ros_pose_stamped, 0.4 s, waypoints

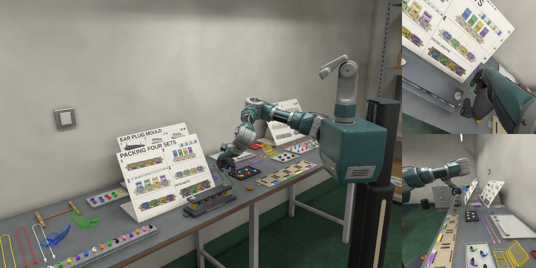R 505 -131 121, 1 0 -100, 59 -81 0, 19, tips 17 23 107, 17 71 108, 6 44 74, -10 40 66, -21 39 60. Base. Camera 612 1103 668, 0 -96 -27, -100 2 -5
pose: {position: {x: 0.5048, y: -0.1313, z: 0.1213}, orientation: {x: -0.950, y: -0.311, z: -0.005, w: 0.000}}
gripper: {position: 0.0191}
thumb: {thumb_x: 0.0167, thumb_y: 0.0232, thumb_z: 0.1068}
index: {index_x: 0.0171, index_y: 0.0707, index_z: 0.1077}
middle: {middle_x: 0.0063, middle_y: 0.0437, middle_z: 0.0741}
ring: {ring_x: -0.0097, ring_y: 0.0401, ring_z: 0.0659}
little: {little_x: -0.0214, little_y: 0.0388, little_z: 0.0598}
base: {forward: 0.0000, left: 0.0000, turn_left: 0.000}

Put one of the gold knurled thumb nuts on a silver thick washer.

pose: {position: {x: 0.5048, y: -0.1313, z: 0.1273}, orientation: {x: -0.950, y: -0.312, z: -0.004, w: 0.000}}
gripper: {position: 0.0189}
thumb: {thumb_x: 0.0166, thumb_y: 0.0232, thumb_z: 0.1068}
middle: {middle_x: 0.0063, middle_y: 0.0442, middle_z: 0.0725}
ring: {ring_x: -0.0097, ring_y: 0.0402, ring_z: 0.0654}
little: {little_x: -0.0211, little_y: 0.0387, little_z: 0.0594}
base: {forward: -0.0001, left: -0.0001, turn_left: 0.000}
